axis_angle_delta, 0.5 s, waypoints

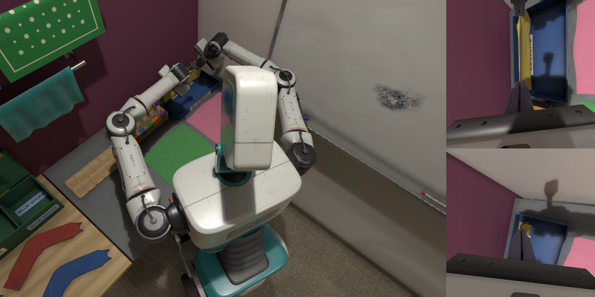R 740 -203 851, 51 12 -85, -76 -40 -51, 2. L 660 -21 850, 56 2 -83, -73 -46 -50, 2. Base. Camera -209 239 1799, 44 -30 -85, -46 -89 8

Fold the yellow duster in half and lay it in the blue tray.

right position: 2.6 1.1 0.6; rotation: 0.37 -0.92 0.11 5.7; gripper: 0.0
left position: 2.7 1.1 0.7; rotation: 0.28 -0.91 0.29 6.1; gripper: 0.0
base: 0.0 0.0 0.0
